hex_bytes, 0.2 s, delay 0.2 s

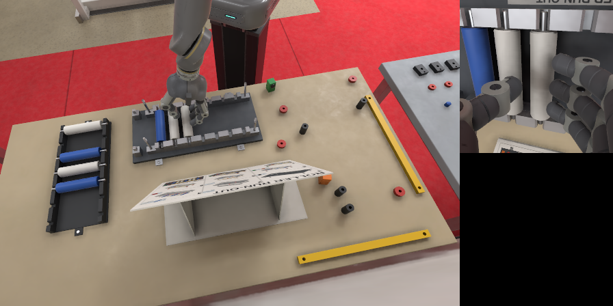R -170 662 473, -23 97 -6, 96 24 14, 30, tips 0 -28 175, 30 25 178, 0 25 178, -30 24 178. Base. Camera 1594, -3 90 44, 100 3 0

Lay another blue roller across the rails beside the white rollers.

7EB58983879380AA7ECAE8007F07FE800810802800800800800800800800800800
